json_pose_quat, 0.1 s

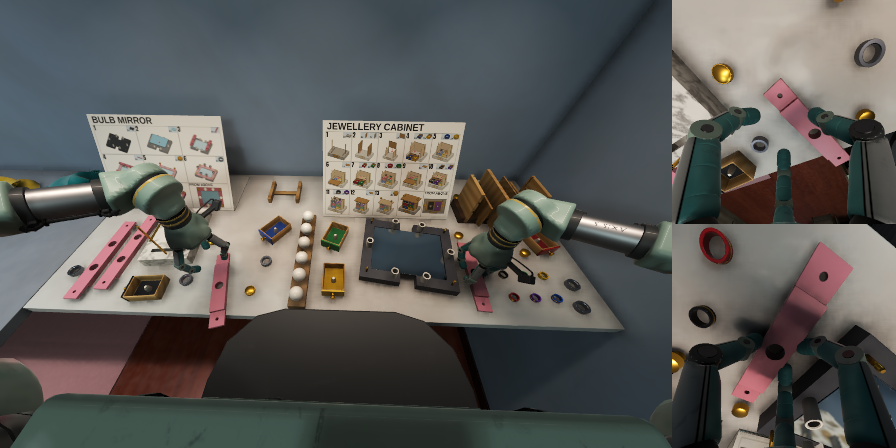R 412 -362 815, 0 0 -100, 5 100 0, 37, tips 0 -35 147, 20 12 145, -18 12 145. L 409 352 865, 1 0 -100, 6 -100 0, 62, tips 0 39 147, 33 -20 147, -33 -19 146. Base. Head 2 50. Camera 102 2 1378, 64 2 -77, 3 -100 0
{"right": {"position": [0.412, -0.362, 0.815], "rotation": [0.001, -0.025, -1.000, 0.000], "gripper": 0.037, "thumb": [0.000, -0.035, 0.147], "index": [0.020, 0.012, 0.145], "middle": [-0.018, 0.012, 0.145]}, "left": {"position": [0.409, 0.352, 0.865], "rotation": [0.001, 1.000, 0.028, 0.004], "gripper": 0.062, "thumb": [0.000, 0.039, 0.147], "index": [0.033, -0.020, 0.147], "middle": [-0.033, -0.019, 0.146]}, "base": [0.000, 0.000, 0.000], "head": [0.031, 0.871]}

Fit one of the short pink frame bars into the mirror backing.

{"right": {"gripper": 0.022, "thumb": [0.000, -0.024, 0.143], "index": [0.021, 0.006, 0.144], "middle": [-0.018, 0.004, 0.143]}, "left": {"position": [0.408, 0.352, 0.876], "rotation": [0.001, 1.000, 0.028, 0.002], "middle": [-0.034, -0.020, 0.147]}}
